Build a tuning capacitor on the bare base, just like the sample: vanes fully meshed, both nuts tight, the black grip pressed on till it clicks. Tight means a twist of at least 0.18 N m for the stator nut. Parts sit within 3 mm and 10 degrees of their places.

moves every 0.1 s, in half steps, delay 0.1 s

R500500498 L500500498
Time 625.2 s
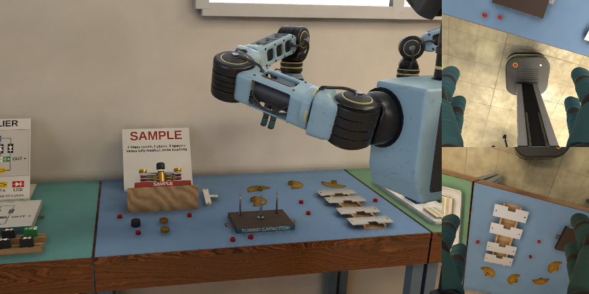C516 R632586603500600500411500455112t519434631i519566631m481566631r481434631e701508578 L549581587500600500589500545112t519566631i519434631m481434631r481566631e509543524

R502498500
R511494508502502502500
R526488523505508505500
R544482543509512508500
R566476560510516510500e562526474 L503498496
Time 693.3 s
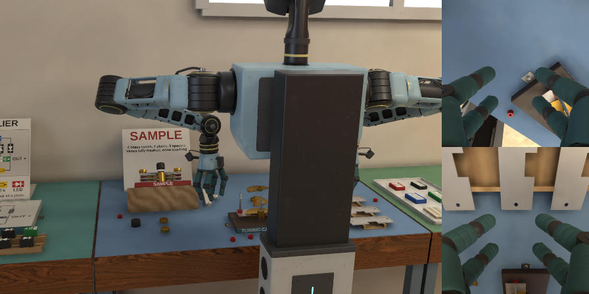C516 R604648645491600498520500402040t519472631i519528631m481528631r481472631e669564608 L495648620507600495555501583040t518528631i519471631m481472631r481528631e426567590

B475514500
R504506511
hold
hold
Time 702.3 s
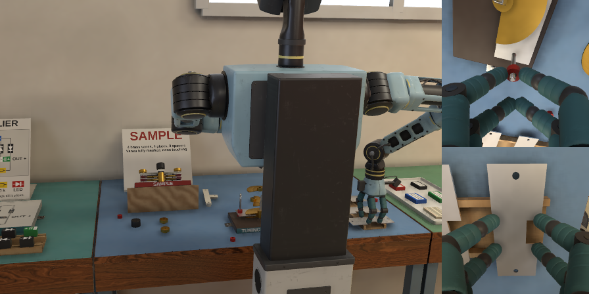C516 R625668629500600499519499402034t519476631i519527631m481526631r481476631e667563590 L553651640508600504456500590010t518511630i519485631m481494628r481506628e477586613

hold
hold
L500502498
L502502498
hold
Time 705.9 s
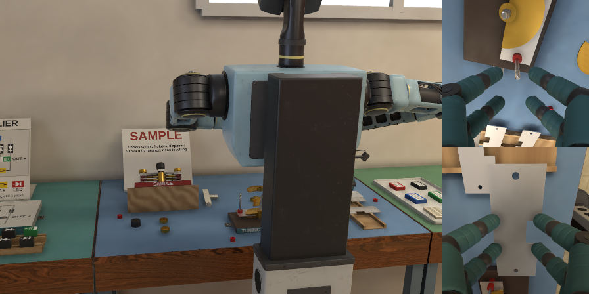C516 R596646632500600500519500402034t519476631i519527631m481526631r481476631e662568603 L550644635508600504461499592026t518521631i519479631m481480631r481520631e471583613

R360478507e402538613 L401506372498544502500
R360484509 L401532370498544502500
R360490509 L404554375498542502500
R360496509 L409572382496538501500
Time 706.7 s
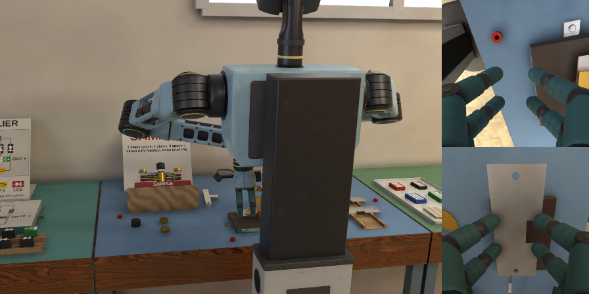C516 R550643635501600499519499402034t519476631i519527631m481526631r481476631e623581635 L520657598509600500504499600025t518521631i519479631m481480631r481521631e441586596

R461512501 L484540477
R482506500 L494520489
hold
R500500500502500502500
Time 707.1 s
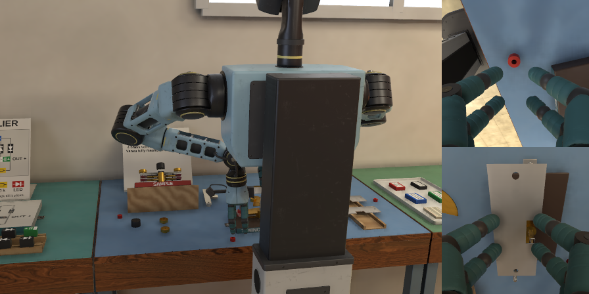C516 R543645635501600499519499402034t519476631i519527631m481526631r481476631e618582636 L517663594508600500507500600025t518521631i519479631m481480631r481521631e440588593

hold
hold
hold
hold
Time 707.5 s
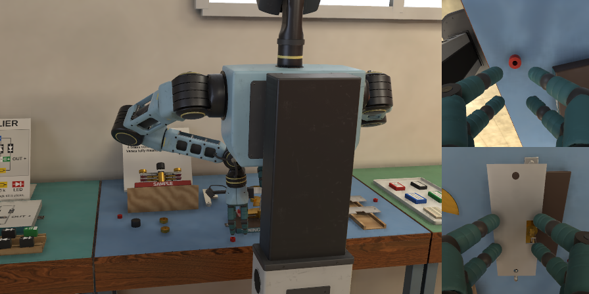C516 R543645635500600500519500402034t519476631i519527631m481526631r481476631e619582636 L517663594508600500507500600025t518521631i519479631m481480631r481521631e439588593

R503500496 L502500498
R505500497 L504500499
hold
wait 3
R485498495 L498504498
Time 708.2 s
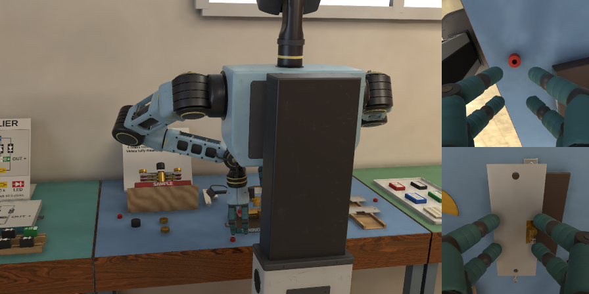C516 R543645635500600500519500402034t519476631i519527631m481526631r481476631e619582635 L518664594508600500507500600025t518521631i519479631m481480631r481521631e440588594

R469500494500498500500 L498510498
R457500492 L496520497
R457502492 L496526497
R467504493 L498528498e504506501
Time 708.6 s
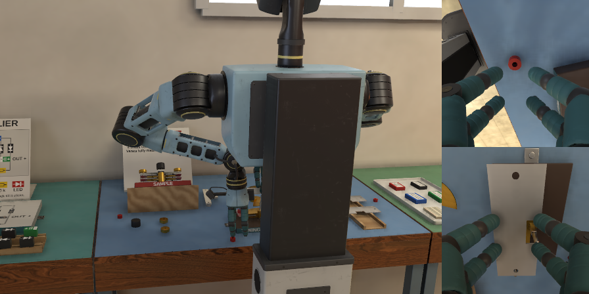C516 R539646635500600500520500402034t519476631i519527631m481526631r481476631e615583636 L517666594508600500507500600025t518521631i519479631m481480631r481521631e440589593

R479504494 L500528498
R491506496 L500524498
R498506498 L502518498
R500508498
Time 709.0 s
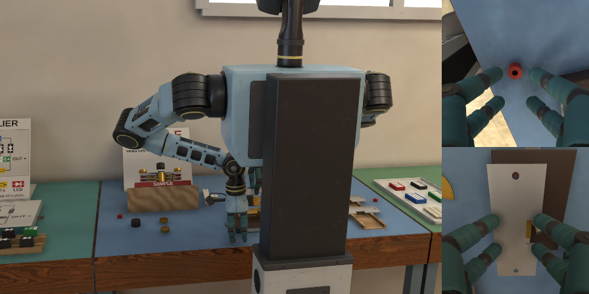C516 R535647634500600500520500402034t519476631i519527631m481526631r481476631e611584637 L517670594508600500507500600025t518521631i519479631m481480631r481521631e441590593

R500508498
hold
hold
hold
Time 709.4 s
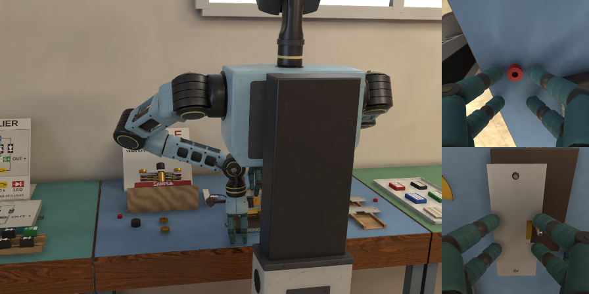C516 R535648634500600500520500402034t519476631i519527631m481526631r481476631e611585637 L517671594508600500507499600025t519521631i519479631m481480631r481521631e441590593

hold
R500506498t500513496i500478493m500477493r500520493 Lt500494499i500510500m500509500r500490500
R500512498t500512497i500480494m500479494r500518494
R501518496t500511497i500481494m500481494r500517495 Lt500494500i500505500m500504500r500495500
R502520498t500510497i500482495m500482495r500515495 Lt500496500i500505500m500504500r500496500
R502516498i500483495m500483495 Lt500499500i500503499r500498499
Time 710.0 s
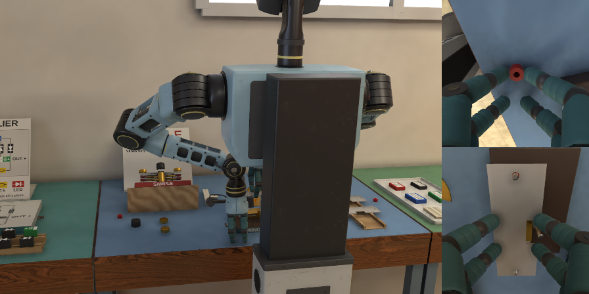C516 R535649634500600500520500402034t519476631i519526631m481526631r481476631e611585636 L517671594508600500507500600014t519516631i519486631m481487631r481513631e441590593

R502512498t500509498r500514496 Lt500497498i500508497m500507498r500493497
Ri500484496 Lt500494497i500513494m500510495r500489495
R500504498m500484496 Lt500493497i500514494m500510495r500489495
Lt500492497m500508496
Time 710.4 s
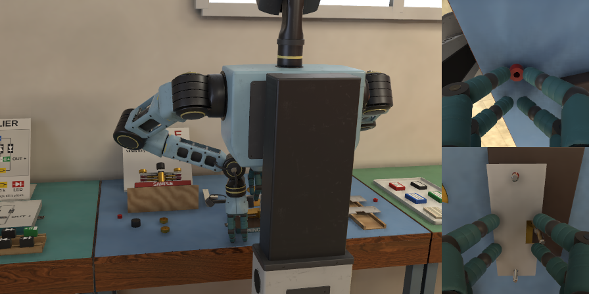C516 R535652634500600500520500402034t519476631i519526631m481526631r481476631e611586636 L517671594508600500507500600011t519515630i519488631m481492629r481508629e441591593

Ri500485496r500513496
Rm500485496 Li500512496r500494498
hold
R502504500t500513496i500479493m500478493r500519493
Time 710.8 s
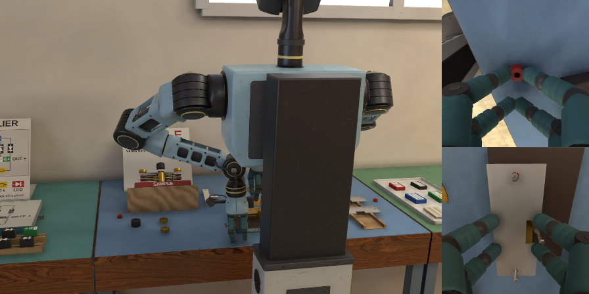C516 R535652634500600500520500402034t519476631i519526631m481526631r481476631e610586636 L517671594508600500507500600010t519515630i519488630m481494628r481506628e441591593

R502504502t500515495i500476492m500476492r500522492
R503504505m500475491
Ri500475491
R502504502
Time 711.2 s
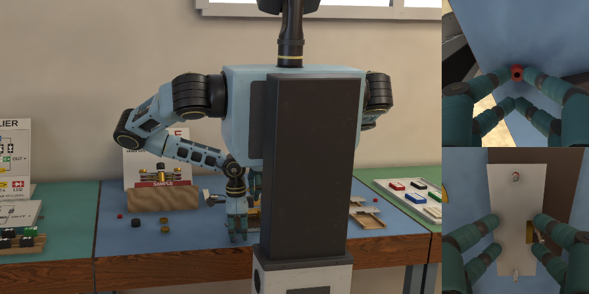C516 R535652634500600500520500402034t519476631i519526631m481526631r481476631e611586636 L517671594508600500507500600010t519515630i519489631m481494628r481506628e441590593

R502504500
R502504498
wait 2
R501504496
R499504494
hold
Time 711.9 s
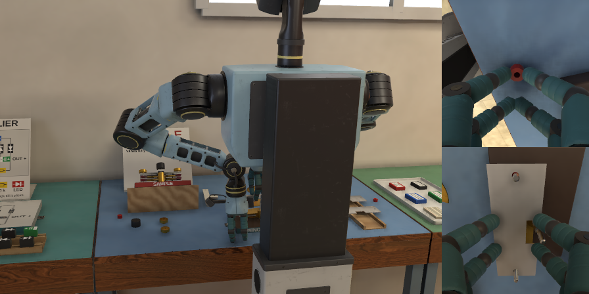C516 R535652634500600500520500402034t519476631i519526631m481526631r481476631e611586636 L517671594508600500507500600010t519515630i519488631m481494628r481506628e441590593

R502504498
R504500501
R506498503
R506498501
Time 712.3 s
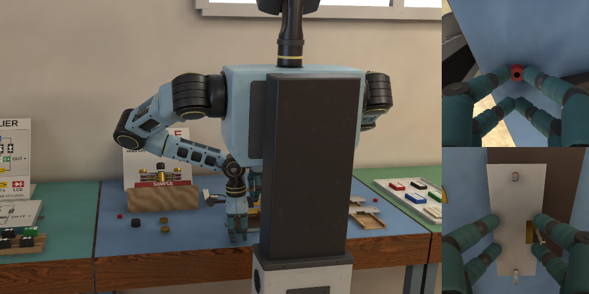C516 R535652634500600500520500402034t519476631i519526631m481526631r481476631e611587636 L517671594508600500506500600010t519515630i519488631m481494628r481506628e441591593

R506498499 L500500498
R507498497
R505498495
R505498497
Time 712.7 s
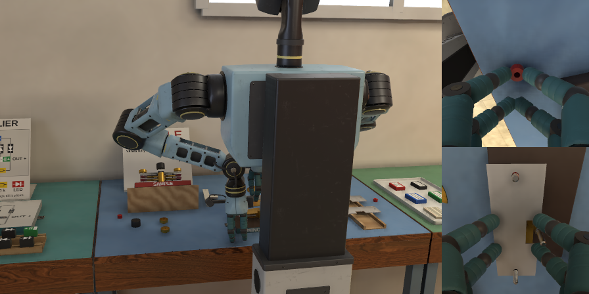C516 R535652634500600500520500402034t519476631i519526631m481526631r481476631e611587636 L517671594508600500507500600010t519515630i519488631m481494628r481506628e441590593

R502498498
R500498502
R498498502
hold
R502498498
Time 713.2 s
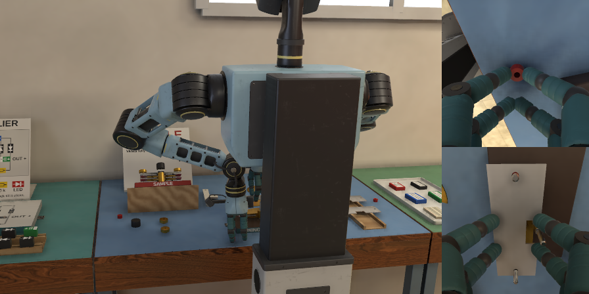C516 R535652634500600500520500402034t519476631i519526631m481526631r481476631e611587636 L517671594508600500507500600010t519515630i519488631m481494628r481506628e441590593

hold
hold
hold
R503512496
R503526496e496504499
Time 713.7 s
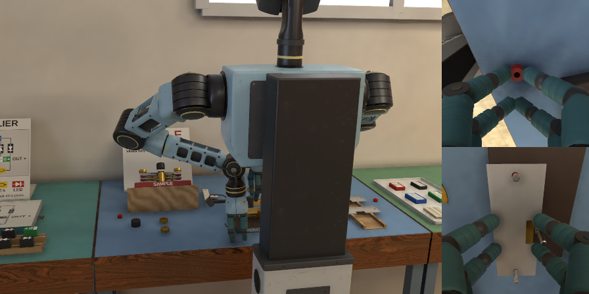C516 R535652634500600500520500402034t519476631i519526631m481526631r481476631e611586636 L517671594508600500507500600010t519515630i519488631m481494628r481506628e441590593

R502540498
R502546498
R502540498
R502530498
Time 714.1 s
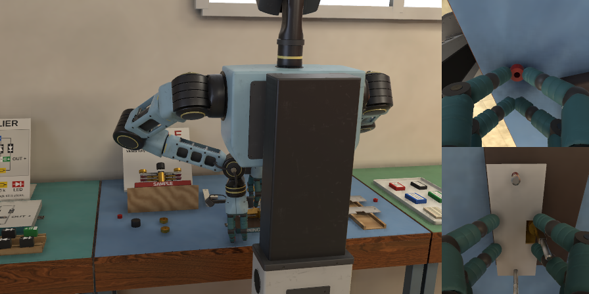C516 R535658634500600500520500402034t519476631i519526631m481526631r481476631e610588635 L517671594508600500507500600010t519515630i519488631m481494628r481506628e441591593

R502518498
hold
hold
hold
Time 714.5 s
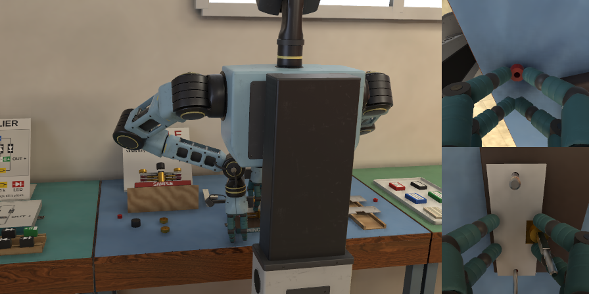C516 R535661634500600500520500402034t519476631i519526631m481526631r481476631e610589635 L517671594508600500507500600010t519515630i519488631m481494628r481506628e441591593

Ri500476492
R502498498t500509497i500482495m500482495r500516495
Rt500499500i500496499m500496499r500502499
Rt500492500i500506500m500506500r500492500
R502496500t500490501i500508500m500508500r500490500
R500490500m500509500
R500474498t500496500i500504500m500508500r500495500 L500494498
R500450498m500504500 L500486498
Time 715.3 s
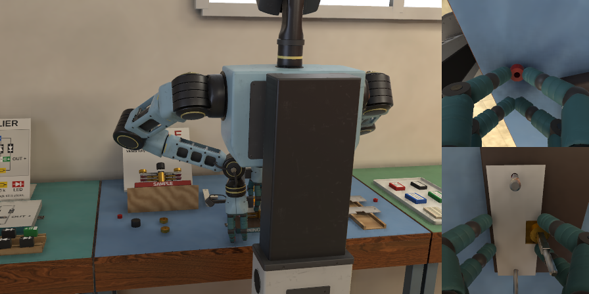C516 R535661634500600500520500402048t519467631i519532631m481531631r481468631e610589635 L517671594508600500507500600010t519515630i519488631m481494628r481506628e441591593

R508418502500498500500m500501500 L502474500
R519392506500494500500t500501500m500498500 L504462503
R548380514500474500500 L504450509
R581384524500450500500 L506442513
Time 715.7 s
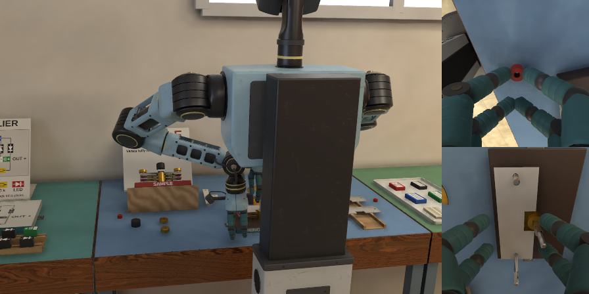C516 R536650634500600500521500402050t519466631i519533631m481535631r481467631e612585636 L517668594508600500506500600010t519515630i519488631m481494628r481506628e440589593

R617408535498428502500 L506440520498500500500
R640436544498414502500 L509440524e500468518
R657466549496408501500 L510444531e502466521
R663490552498404502500 L511446535500500500500
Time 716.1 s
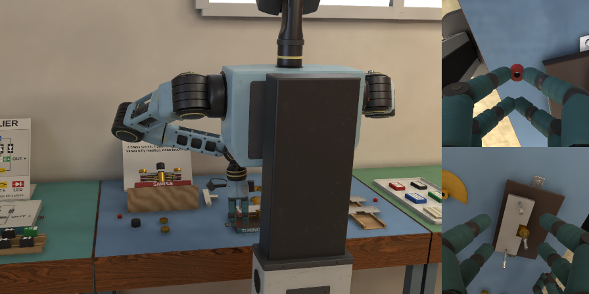C516 R551634640498600500551501414049t519467631i519533631m481533631r481467631e628575634 L518658597509600499506500600010t519515630i519488631m481494628r481506628e439585595

R665510553496406501500 L512450541
R666522555498406500500 L512452543
R664532557498410500500 L513458547
R664540559498410500500 L513462549
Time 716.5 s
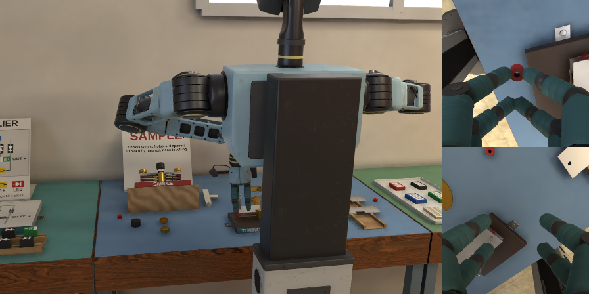C516 R577634648498600497587500451049t519467631i519533631m481533631r481467631e649569622 L520650604509600499506500600010t519515630i519488631m481494628r481506628e440580598

R662546558496412499500 L514466554
R661552560496414497500 L515470556
R657558560498416498500 L515476558
R655562561498416498500 L515482560
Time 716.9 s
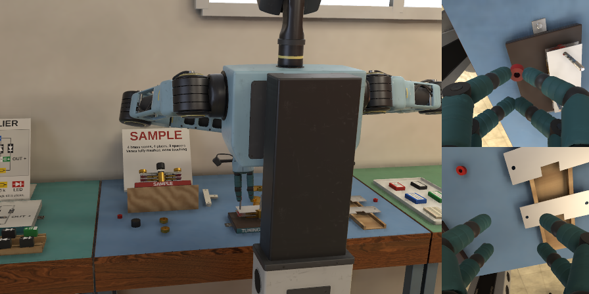C516 R603641658499600494600501498049t519467631i519533631m481533631r481467631e658567611 L522644612508600499506500600010t519515630i519488631m481494628r481506628e443577602

R653566563498418498500 L515488560
R649568562498422498500 L515496560
R637570558501430496500e483518523 L513504558
R622566553501438496500e478518528 L512512551
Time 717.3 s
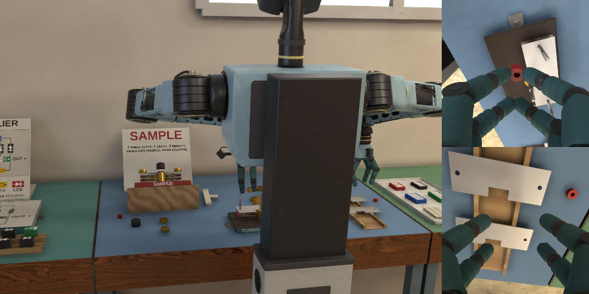C516 R628652669502600492591501542049t519467631i519533631m481533631r481467631e658569609 L525642622508600499506501600010t518515630i519488631m481494628r481506628e447576605

R594556541503456496500 L509514538
R568542530 L505514525
R538526516502490498500 L502510513t500493498i500513494
hold
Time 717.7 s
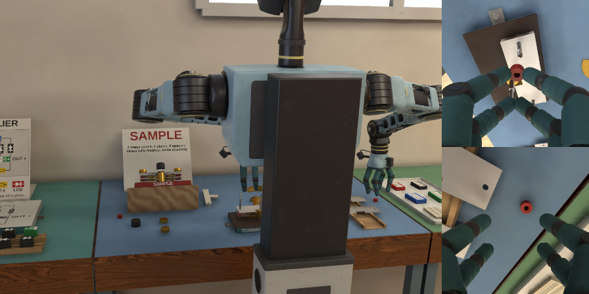C516 R646662676505600493576501565049t519467631i519533631m481533631r481467631e655571613 L527644630508600499506501600010t518515630i519488631m481494628r481506628e450577607

hold
hold
hold
hold
